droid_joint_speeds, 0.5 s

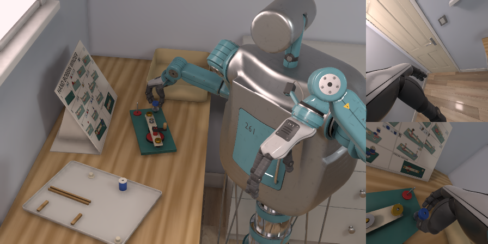R joints -36 8 77 106 28 -65 25, -14 -672 66, -1 0 -100, 5 -100 0, 34, tips 15 22 124, 24 71 125, 6 71 125. L joints 106 56 -51 116 84 -111 54, 426 267 504, 0 0 -100, -100 0 0, 96, tips 15 12 123, 21 -106 124, 4 -106 125. Torso joints 344. Base. Camera 1133 766 1188, -56 -62 -55, -76 65 5

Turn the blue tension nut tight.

[-0.44, 0.37, -0.05, -0.76, 1.90, 0.10, -2.50, 0.65, 0.000, 0.000, 0.000, 0.000, 0.000, 0.000, 0.000, 0.000, 0.000, 0.01, 0.00, 0.00, 0.00, 0.00, 0.00, 0.00, 0.00, 0.000, 0.000, 0.000, 0.000, 0.000, 0.000, 0.000, 0.000, 0.000, -0.002, 0.000, 0.000, 0.000]
